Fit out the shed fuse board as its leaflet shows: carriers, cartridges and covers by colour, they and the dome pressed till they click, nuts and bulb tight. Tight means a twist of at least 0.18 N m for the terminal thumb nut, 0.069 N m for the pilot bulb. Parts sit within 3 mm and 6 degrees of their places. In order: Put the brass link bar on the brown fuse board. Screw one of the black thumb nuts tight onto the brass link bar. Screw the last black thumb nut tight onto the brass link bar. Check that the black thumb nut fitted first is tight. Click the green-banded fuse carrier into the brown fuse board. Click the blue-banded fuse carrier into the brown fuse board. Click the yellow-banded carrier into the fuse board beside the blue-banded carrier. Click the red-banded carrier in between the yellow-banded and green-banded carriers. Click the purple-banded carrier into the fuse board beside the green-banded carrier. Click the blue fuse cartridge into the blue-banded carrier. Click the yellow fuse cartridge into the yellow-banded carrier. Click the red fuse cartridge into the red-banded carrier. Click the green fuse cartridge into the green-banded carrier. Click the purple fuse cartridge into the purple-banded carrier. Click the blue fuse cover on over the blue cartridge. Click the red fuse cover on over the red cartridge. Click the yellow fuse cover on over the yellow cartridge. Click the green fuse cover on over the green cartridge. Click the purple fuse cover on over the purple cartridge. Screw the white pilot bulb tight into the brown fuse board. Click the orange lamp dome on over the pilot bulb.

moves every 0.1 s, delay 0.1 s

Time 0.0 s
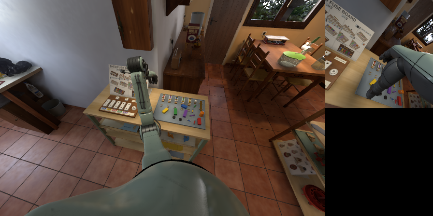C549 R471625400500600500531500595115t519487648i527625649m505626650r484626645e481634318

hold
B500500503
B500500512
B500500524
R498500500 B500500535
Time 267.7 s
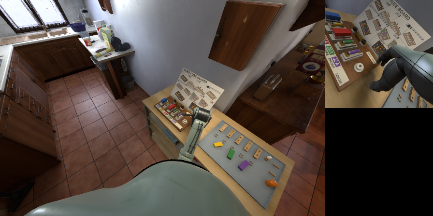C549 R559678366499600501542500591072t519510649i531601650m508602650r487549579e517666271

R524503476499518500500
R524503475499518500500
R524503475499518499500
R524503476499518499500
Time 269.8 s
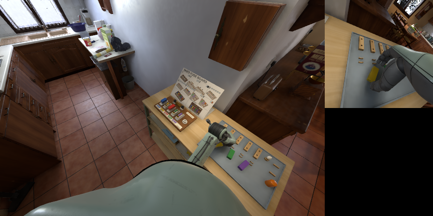C549 R597687327500600500599500514072t519510649i531601650m508602650r487549579e518668261

R500517500
R500518500
R500513500
R499508500
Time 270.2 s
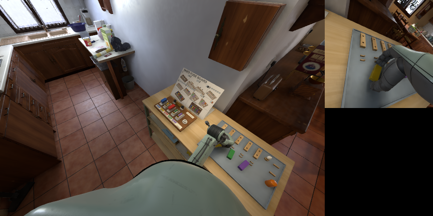C549 R597693327499600500599501514072t519510649i531601650m508602650r487549579e516669259

hold
R500500500
hold
Rt500503500i500498500m500498500
Rt500506500i500495500m500495500
hold
Rt500505500i500495500m500495500
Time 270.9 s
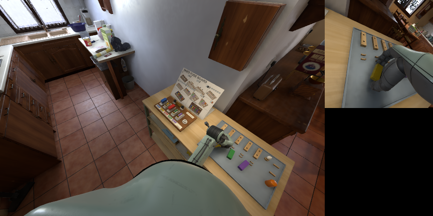C549 R597694327500600500599500514066t519514649i531598650m508599650r487549579e516669258

Rt500504500i500495500m500495500
Rt500504500i500495500m500495500
Rt500504500i500495500m500495500
Ri500498500m500499500
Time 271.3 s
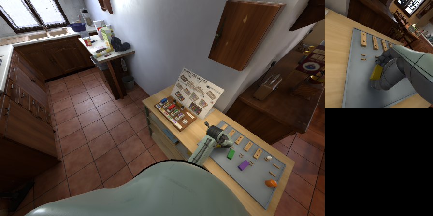C549 R597694327500600500599500514057t519517649i531593650m508593650r487549579e516669258

Rt501514498i499495499m500495498r500500497
Rt502524496i499490498m499491497r500500496
Rt502526495i499488498m499489497
Rt502526495i499486498m499487497r500500497
Rr500500497
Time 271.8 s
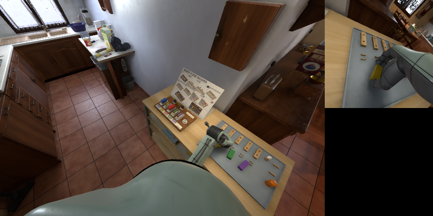C549 R597694327500600500599500514054t520519648i531593650m508593649r487549575e516669258

Rr500500497
Rr500501497
R500499500r500501497
R500495500
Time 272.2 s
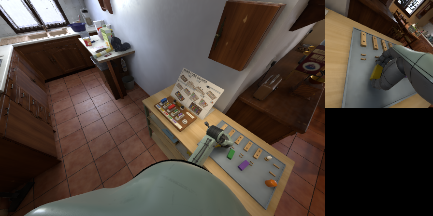C549 R597694327499600500599501514054t520519648i531593650m508593649r487549571e516669258

R500491500t501526495r500501497
R500489500
R498487502
R489483512500498500500r500501498
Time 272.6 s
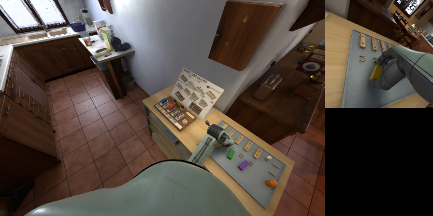C549 R597690327500600500599500514054t519519648i531593650m508593649r487550569e516669259

R478481523500496500500
R469485532500494500500
R465490536500494500500
R463492538500494500500
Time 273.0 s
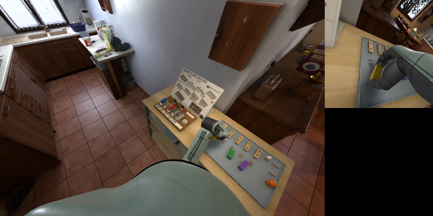C549 R587683338500600500598500520054t519519648i531592650m508593649r487551567e517668264

R463493538500493501500
R463493538500493501500
R464493538500494501500
R463493538500494500500
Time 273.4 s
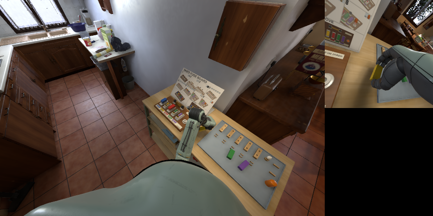C549 R570680354500600500595500530054t519519648i531592650m508593649r487551567e514666271

R463493538500493501500
R463492538501493501500
R464492538501493501500
R464493538500494500500
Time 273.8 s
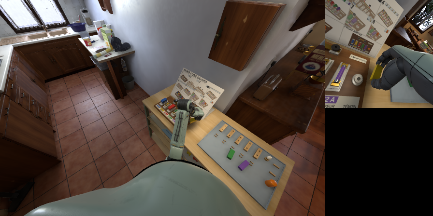C549 R552676373500600500592500540054t519519648i531592650m508593649r487551567e510662284

R464493538500494500500
R463493538501493501500
R463492538501493501500
R464492537501493500500
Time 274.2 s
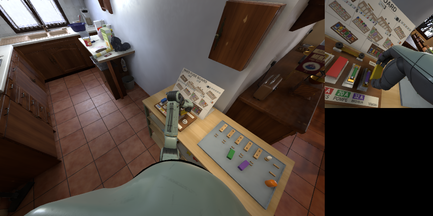C549 R536673390500600499587500549054t519519648i531592650m508593649r487551567e505656296

R464492537501494500500
R463493537501494501500
R463493538501493501500
R464496538501493500500
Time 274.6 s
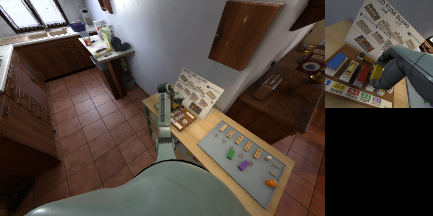C549 R519670407500600499582500557054t519519648i531592650m508593649r487551567e499647307

R466501536501494500500
R476512524501495501500
R488520511501497501500
R497515503
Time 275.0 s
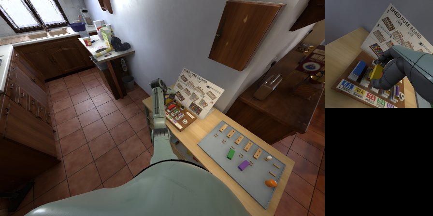C549 R508675418500600499578501563054t519519648i531592650m508593649r487551567e495642313

hold
hold
hold
hold
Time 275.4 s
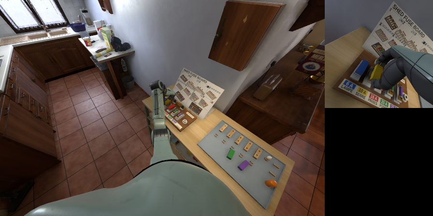C549 R508676418500600500578500563054t519519648i531592650m508593649r487551567e495642313

R500500500
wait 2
R502500501
R504501502
R503504502
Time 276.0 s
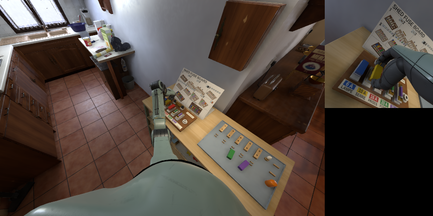C549 R509676419500600500578500563054t519519648i531592650m508593649r487551567e495642313

R501507500
R501508499
R501508499
R500506500
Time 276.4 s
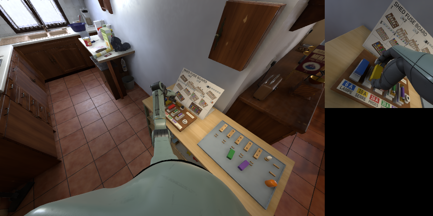C549 R510680418500600500578500563054t519519648i531592650m508593649r487551567e496643313

R499504501
R498502502
R498503502
R499504501
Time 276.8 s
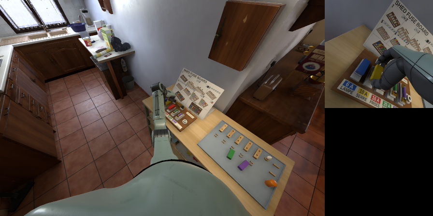C549 R509681419500600500578500563054t518519648i531592650m508593649r487551567e495642313

R500506500
R501509499
R501511499
R500514499
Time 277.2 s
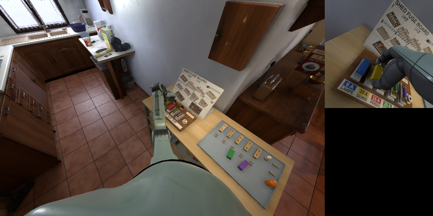C549 R509681420499600501578500563054t518519648i531592650m508593649r487551567e496643313

R500516500
R500516500
hold
hold
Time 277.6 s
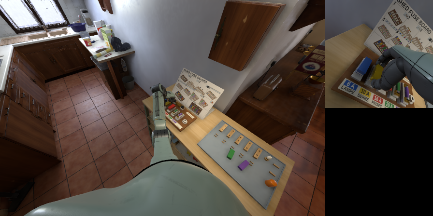C549 R509684419500600500578500563054t518518648i531591650m508592649r487551567e496643312

hold
R501504499t501514498i500494499m500494499
R501502499t499500500i500499500m500499500
Rt500499500i500501500m500501500
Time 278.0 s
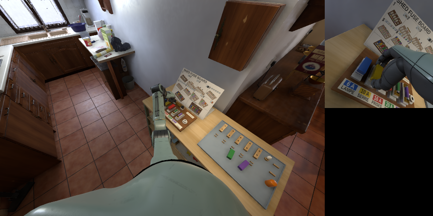C549 R509683419500600500578500563056t519517648i531592650m508592649r487551567e495643312

R501500499
R500493499t500501500i500501500m500501500
R502486498t499500500i500501500m500501500
R509478492500499500500t499496500i500505500m500505500r500500501
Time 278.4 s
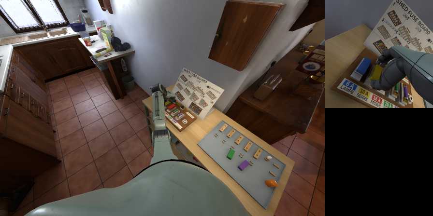C549 R509681418500600500578500563058t519516648i531593650m508594649r487551567e496643312

R517476482t500493500i500510500m500509500r500498506
R527485472500499500500t501490500i500512500m500512501
R535496465500498500500t501493500m500508501r500499506
R538503462499498500500r500499507
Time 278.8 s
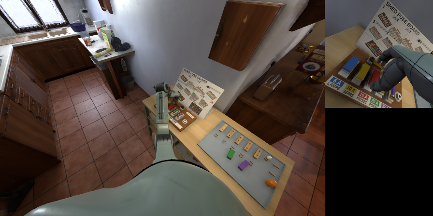C549 R520674407500600501576499565079t519507649i531605650m508605650r487549573e501650304

R538504462r500499506
R537504462499499500500r500499505
R537505461499498500500
R537505462499498500500
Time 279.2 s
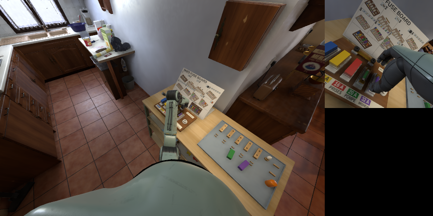C549 R537676391500600500574500567081t519506648i531606650m508606650r487548579e508658291

R538504462
R538504462499499500500
R537504462499498500500
R537504462
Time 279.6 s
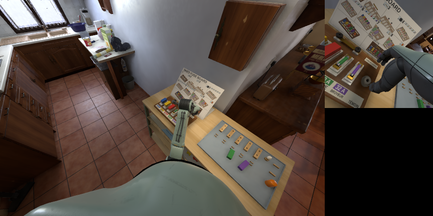C549 R553677374499600500573500569081t519506648i531606650m508606650r487548580e513664279

R537504463500499499500
R537504462500499499500
R536504462499498500500
R537503462
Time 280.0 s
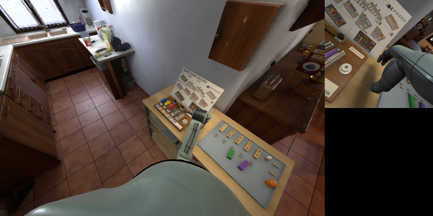C549 R570679357500600500571500571081t519506648i531606650m508606650r487548580e516667269

R537504463500499500500
R537504463500499500500
R537504462499499499500
R537503462499499499500
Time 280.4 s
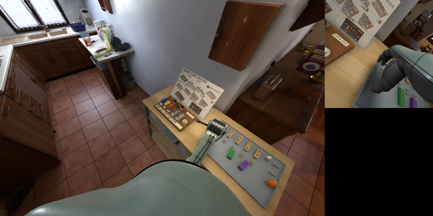C549 R586681340500600500569500572081t519506648i531606650m508606650r487548580e519668261

R537503462500498500500
R537504462
R537504462499499499500
R537504463499499499500
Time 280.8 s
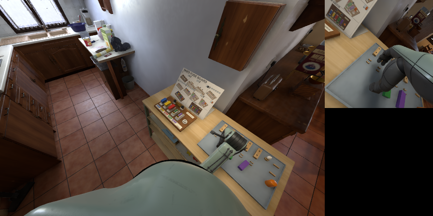C549 R603682324500600500567500574081t519506648i531606650m508606650r487548580e524668257

R535506465500499500500
R527510472500499500500
R517513482
R508509492
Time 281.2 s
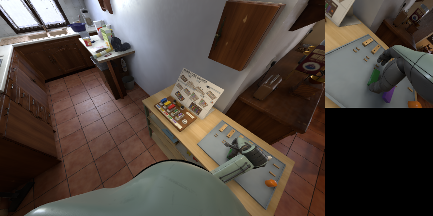C549 R615686312499600501566500575081t519506648i531606650m508606650r487548580e528667254

R502503498
hold
hold
hold
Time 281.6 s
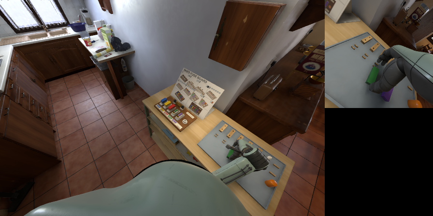C549 R615687311500600500566500575081t519506648i531606650m508606650r487548580e528667254

hold
hold
R500509500
R500517500
R500518499
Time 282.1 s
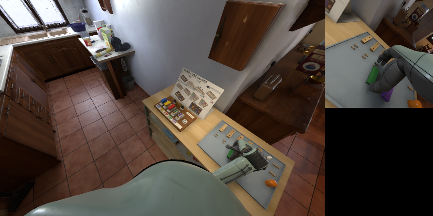C549 R615690311499600500566500575081t519506648i531606650m508606650r487548580e527667253

R500514500
R500508500
hold
hold
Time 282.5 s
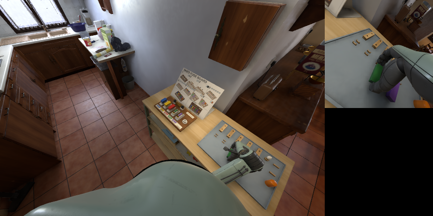C549 R616695311500600500566500575081t519506648i531606650m508606650r487548580e526668252

Rt500503500i500497500m500498500
Rt500506500i500494500m500495500
Ri500499500
Rt500506500m500495500
Rt500505500m500495500
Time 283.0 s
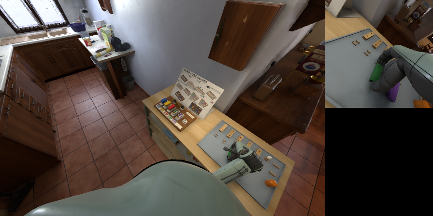C549 R616695311500600500566500575073t519511648i531605650m508601650r487548580e526668252

Rt500505500m500495500
Rt500500501i500498500m501500500
Rt501509499i499493500m500496499r500500499
Rt501519498i499489500m500492498r500500496
Rt502527496i499486500m499487497
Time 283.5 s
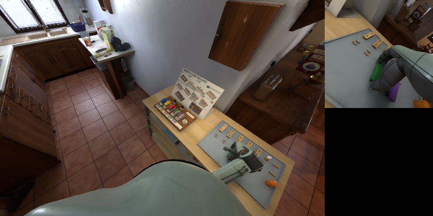C549 R616695311500600500566500575069t519513649i531605650m508599650r487548580e526668252

Rr500500496
Rt501526496i500489500m500483497r500500497
Rr500500497
Rt500526496r500500497
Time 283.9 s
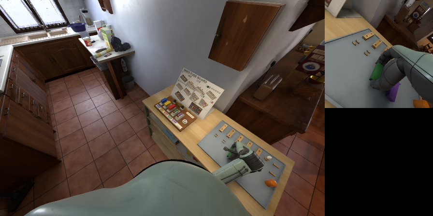C549 R616694311500600501567500575064t520516649i530600650m508599650r487548574e526668252

Rr500501497
R499501500
R499497500r500501497
R499493500
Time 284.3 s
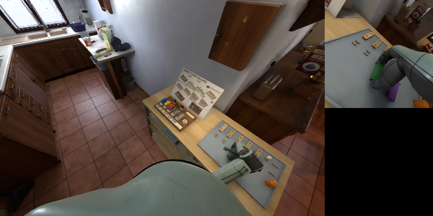C549 R616694311500600501567500575063t520516649i530599650m508599650r487549571e526668253

R499489501
R498486502i500490499r500501498
R489483511
R479483522500501500500
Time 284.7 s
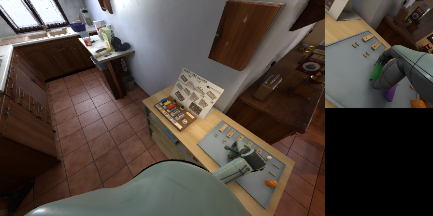C549 R614689312500600500567500575063t519516649i531599650m509598650r487550568e527667254

R470487530499502500500m499484497r499501499
R465491534
R464493536500502500500
R464494535
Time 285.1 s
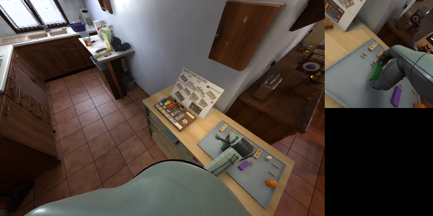C549 R601683325500600499568500573063t519516649i531599650m508598650r486551567e522668257

R464495535501502501500
R464495536
R464495536500501500500
R464494536500502500500
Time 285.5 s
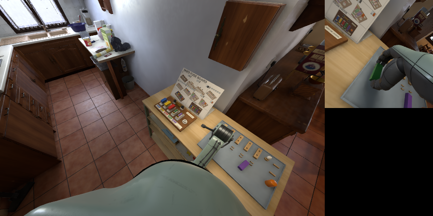C549 R585681341500600500570500571063t519516649i531599650m508598650r486551567e518668262

R464494536
R464494536501501501500
R464495535500502501500
R464495535
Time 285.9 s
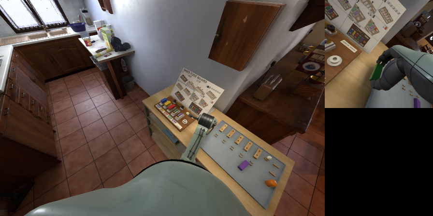C549 R569679356500600500573500569063t519516649i531599650m508598650r486551567e515667270

R464494536501501500500
R464494536501502500500
R464494535
R464494536500501500500
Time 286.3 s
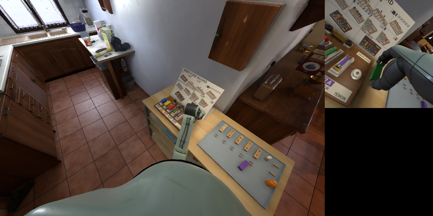C549 R553676372500600500575500567063t519516649i531599650m508598650r486551567e512663280

R465494536500502500500
R464494535
R464495535501502501500
R466498534
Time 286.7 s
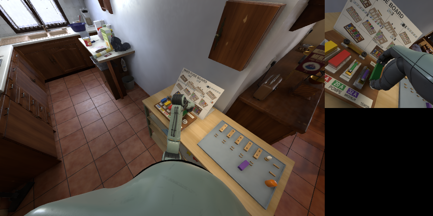C549 R537674388500600499576500565063t519516649i531599650m508598650r486551567e507658292

R474503526500501500500
R483508516
R492507507
hold
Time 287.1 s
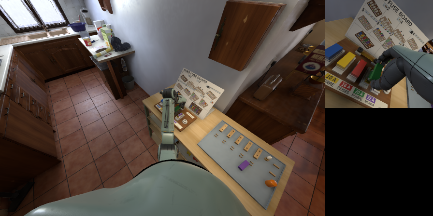C549 R527676398500600499577501563063t519516649i531599650m508598650r486551567e503655298

hold
R500500500501500500500
R500500500
hold
